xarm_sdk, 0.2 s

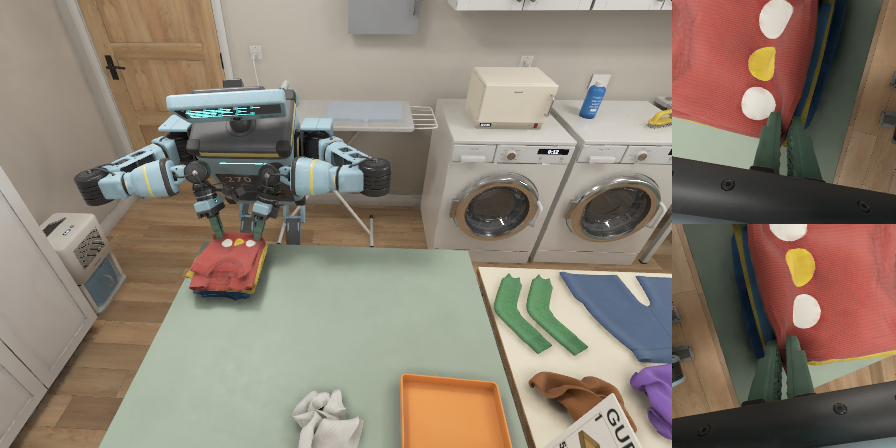R 394 -46 85, 37 26 -89, 93 -3 38, 7. L 398 79 85, 36 -27 -89, -92 3 -38, 8. Base. Camera 1309 391 869, -78 -5 -62, -6 100 -1
right.set_servo_cartesian([394.5, -45.8, 85.4, 157.1, -14.7, 94.5])
right.set_gripper_position(52)
left.set_servo_cartesian([398.0, 78.8, 84.8, -157.0, -13.8, -97.6])
left.set_gripper_position(62)
base.move(0.0, 0.0, 0.0)

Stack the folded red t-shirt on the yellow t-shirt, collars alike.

right.set_servo_cartesian([394.1, -45.4, 85.4, 157.2, -14.7, 94.6])
right.set_gripper_position(67)
left.set_servo_cartesian([397.8, 78.8, 84.6, -157.1, -13.8, -97.6])
left.set_gripper_position(72)
base.move(0.0, 0.1, 0.0)
